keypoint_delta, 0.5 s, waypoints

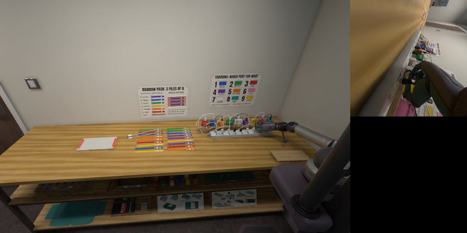R 685 766 1081, -8 50 86, -100 0 -9, 4, tips 17 33 106, 18 60 108, 7 45 63, -11 43 55, -22 42 51. Base. Camera 823, 0 52 85, 100 0 0

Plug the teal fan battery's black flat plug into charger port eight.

R507508501484499498494496499t503518489i503482489m500500500r500500500l501499501 B500500500
